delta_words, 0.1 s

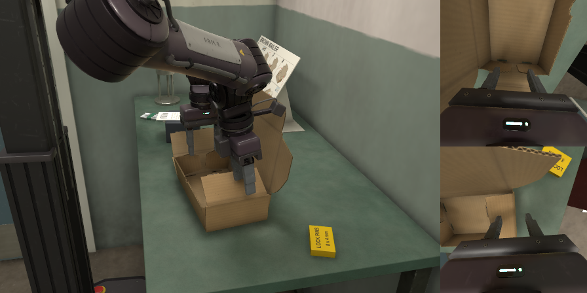R 52 423 720, 14 99 5, 35 0 -94, 51. L -39 456 944, 1 100 0, -94 1 -35, 60. Base. Camera 532, 0 43 90, 100 -1 0

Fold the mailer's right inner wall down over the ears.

R right 1 down 18 away 15 tipaway 3 tipright 8 open 1 L left 2 down 7 away 2 tipaway 0 open 1 B500500500
